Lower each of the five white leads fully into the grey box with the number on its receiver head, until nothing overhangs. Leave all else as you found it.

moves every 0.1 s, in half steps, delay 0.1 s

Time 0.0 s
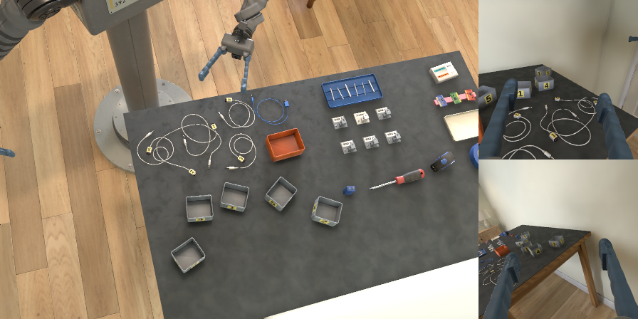C569 R373797341591507458458513410124e332821445 L517811427467508406407513534124e559796568

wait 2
L500500500498500496500
L500500500498502490500
L500498500497504484500
L502498499496504476500e504496498
L501498497492506468500e501500497
L501498497491508460500e501500497
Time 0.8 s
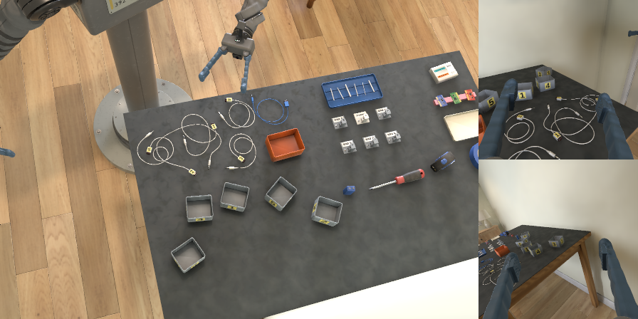C569 R373797341591507458458513410124e332821445 L517811426466509406409521535124e560795568

L501496497488510453500e505496496
L504498498487510447500e506492495
L504498498484512439500e508490494
L505498498483514433500e508490494
L506496499482516427500e510490493
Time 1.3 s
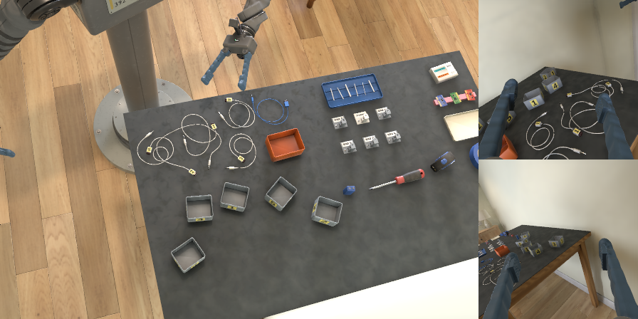C569 R373797341591507458458513410124e332821445 L518811426464513408424554537124e560795567

L508496499480518421500e510488493
L511496500479520415500e512486492
L513498499477522410500e512486492
L515498500476524403500e512486492
L518498501474528400500e512486492
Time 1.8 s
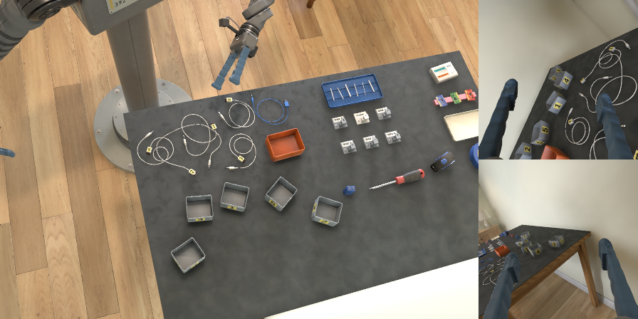C569 R373797341591507458458513410124e332821445 L520810426462522410480593531124e563792566

L522496499473530396500e512484492
L524496500474532393500e514482492
L529496500472534390500e514482492
L531496501473536387500e512482492
L537494503474540384500e512482492
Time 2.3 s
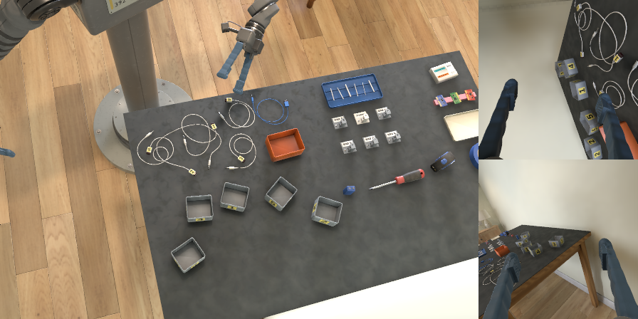C569 R373797341591507458458513410124e332821445 L525809426464534413557582508124e566788564

L538494502476542384500e512480492
L543492503476544384500e513480494
L546490504478544383500e511480495
L550488504480546384500e511480495
L551486506482548383500e511480495
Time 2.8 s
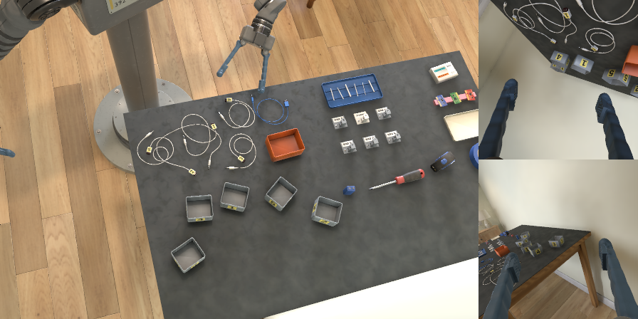C569 R373797341591507458458513410124e332821445 L533808426472546416596510473124e568784563

L553484507485548384500e509480496
L556482508487550385500e509480496
L557478509491550388500e509480496
L559478509494550391500e507480497
L558476511496548394500e507480497
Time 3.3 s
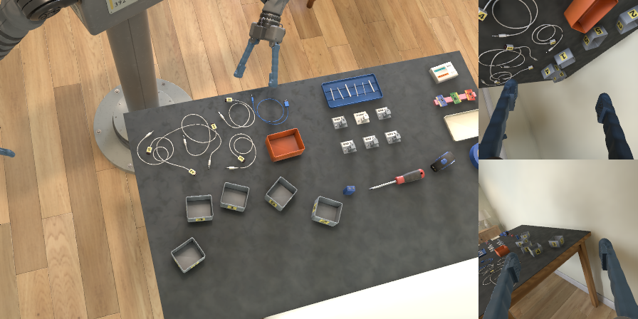C569 R373797341591507458458513410124e332821445 L543805428484555418563442448124e570781562

L558474511500546397500e506482499
L556472512503546400500e505482498
L556470512505544404500e505482498
L554470513507544409500e505484498
L552470514510540414500e504484500
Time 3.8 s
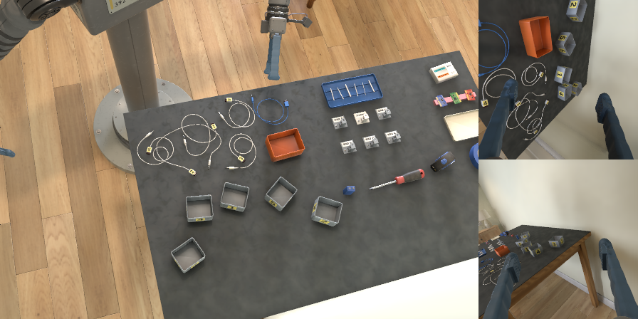C569 R373797341591507458458513410124e332821445 L557798430502561421480423439124e571776562

L550470515512538420500e504486498
L548470514512534424500e504486498
L543470513513532431500e504488498
L539472513513530437500e504488498
L536472512514526443500e502488499
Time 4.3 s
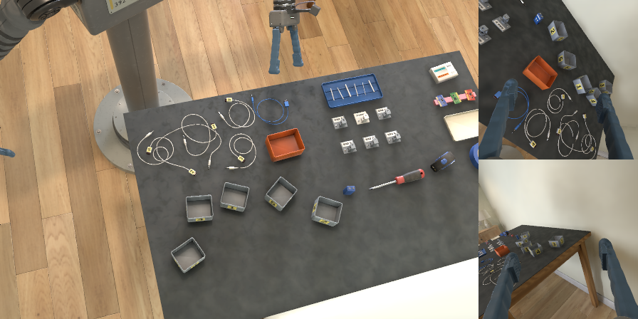C569 R373797341591507458458513410124e332821445 L566793433515563424432451446124e572773562

L532476512514524448500e502490499
L529478511513520455500e502492499
L525480511511518460500e502494499
L521482508509514467500
L517486508508512474500
